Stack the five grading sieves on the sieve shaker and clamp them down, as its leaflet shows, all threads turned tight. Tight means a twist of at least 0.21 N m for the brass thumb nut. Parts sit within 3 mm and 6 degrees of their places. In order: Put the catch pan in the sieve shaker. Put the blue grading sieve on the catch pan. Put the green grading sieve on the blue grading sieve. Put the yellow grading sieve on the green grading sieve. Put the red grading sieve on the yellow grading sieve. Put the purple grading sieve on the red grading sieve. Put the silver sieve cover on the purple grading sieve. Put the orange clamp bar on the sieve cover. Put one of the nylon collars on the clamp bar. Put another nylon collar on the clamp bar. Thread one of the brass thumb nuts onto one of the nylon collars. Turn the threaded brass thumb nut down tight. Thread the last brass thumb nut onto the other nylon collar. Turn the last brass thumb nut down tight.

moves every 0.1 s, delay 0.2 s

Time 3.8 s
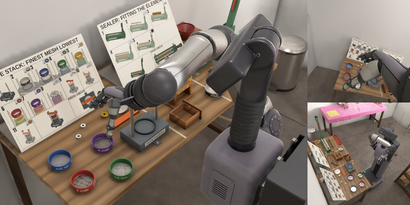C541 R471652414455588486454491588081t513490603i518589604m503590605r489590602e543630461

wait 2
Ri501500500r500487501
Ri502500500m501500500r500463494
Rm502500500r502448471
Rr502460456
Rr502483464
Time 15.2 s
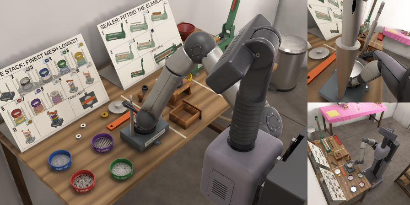C541 R494742508461584538569499572074t513496605i520583605m505582605r491536547e534644478

R500502500499500499500
R501505500497500498500
R501509500
R500512500t501526501i499486502m501487500
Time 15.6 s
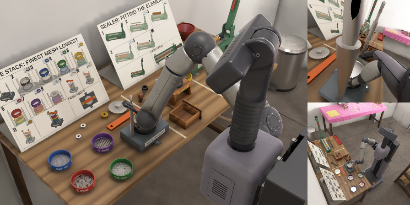C541 R494742508462584537569500572074t512496605i520583605m505582605r491536547e534644478

R500511500t500509501i499495501m500496500
Rt500499500i500501500m500501500
R501503499t500497500i500504500m500501500
R502501499t500497500m500502500
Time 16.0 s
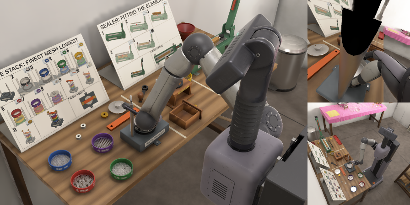C541 R494746509463586535569500572074t512496604i520582606m505584605r491536547e533646479

Rt500497499i500504499m500504500
Rt500497499i499504499m500505500r500499504
hold
Rr500499504
